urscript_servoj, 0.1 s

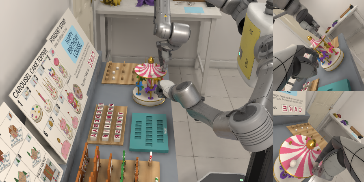R joints 110 31 -101 108 -84 97 -15, 464 -60 1076, 0 0 -100, 31 -95 0, 2, tips 16 36 134, 17 62 136, 7 47 73, -11 45 65. L joints 47 77 -82 135 -2 -13 55, 472 118 1009, 30 -34 -89, -28 86 -42, 0, tips 27 -85 102, 31 -119 131, 5 -44 70, -10 -41 63. Torso joints 787. Base. Camera 560 1314 1768, 1 -86 -51, -100 -3 3
servoj([1.9238, 0.5417, -1.7606, 1.8863, -1.4580, 1.6943, -0.2604]) # right
rq_move(249) # right
set_thumb([0.016, 0.036, 0.134]) # right
set_index([0.017, 0.062, 0.136]) # right
set_middle([0.007, 0.047, 0.073]) # right
set_ring([-0.011, 0.045, 0.065]) # right
servoj([0.8217, 1.3359, -1.4255, 2.3642, -0.0338, -0.2221, 0.9650]) # left
rq_move(255) # left
set_thumb([0.027, -0.085, 0.102]) # left
set_index([0.031, -0.119, 0.131]) # left
set_middle([0.005, -0.044, 0.070]) # left
set_ring([-0.010, -0.041, 0.063]) # left
set_torso([0.787])
set_base([0.000, 0.000, 0.0000])

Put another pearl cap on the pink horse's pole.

servoj([1.9412, 0.5573, -1.7475, 1.8910, -1.4412, 1.7086, -0.2720]) # right
rq_move(255) # right
set_thumb([0.017, 0.043, 0.132]) # right
set_index([0.018, 0.057, 0.134]) # right
set_middle([0.007, 0.048, 0.071]) # right
set_ring([-0.011, 0.046, 0.063]) # right
servoj([0.8213, 1.3366, -1.4250, 2.3655, -0.0343, -0.2227, 0.9653]) # left
set_index([0.031, -0.118, 0.131]) # left
set_middle([0.005, -0.043, 0.070]) # left
set_base([0.000, 0.000, -0.0001])
